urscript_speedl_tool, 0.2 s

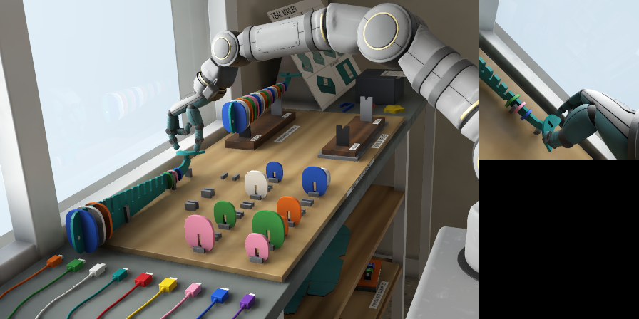R -129 377 1163, -2 100 -4, -90 0 43, 20, tips 13 16 105, 13 61 106, 5 36 62. Base. Camera 457, -2 34 94, 100 6 0

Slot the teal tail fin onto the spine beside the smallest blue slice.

speedl(in_tool([0.000, 0.000, 0.000, 0.00, 0.00, 0.00]), a=5)
rq_move(216)
set_thumb([-0.001, 0.010, 0.000])
set_index([0.000, -0.015, 0.000])
set_middle([0.000, 0.000, 0.000])
set_base([0.000, 0.000, 0.00])
